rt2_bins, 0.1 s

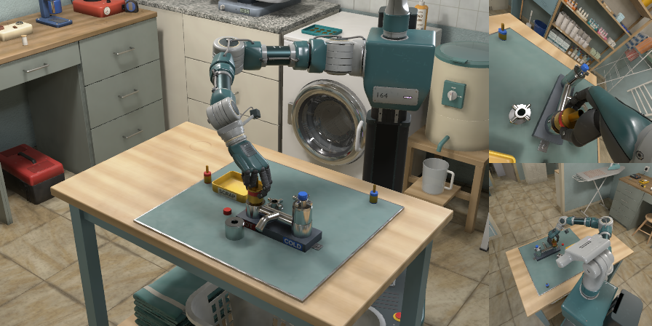R 531 -315 112, 0 0 -100, 52 85 0, 34, tips 15 21 124, 24 70 126, 6 71 125, -10 42 56, -22 42 51. Base. Camera 2014 59 1001, -85 -23 -47, -26 97 -1

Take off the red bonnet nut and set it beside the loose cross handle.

0 128 128 128 128 128 170 204 128 128 128 128 128 128 128 128 128 128 128 128 128 128 128 128 128 128
